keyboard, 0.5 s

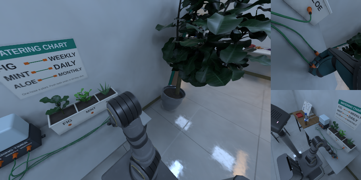R -79 674 415, 19 98 0, 16 -3 99, 13, tips 13 26 105, 18 51 106, 3 51 106. Base. Camera 688, 0 63 77, 100 0 0

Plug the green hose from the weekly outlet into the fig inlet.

> a4 r12 s2 x13 thumb 1 12 -4 index 0 -5 -2 middle 0 -1 -1
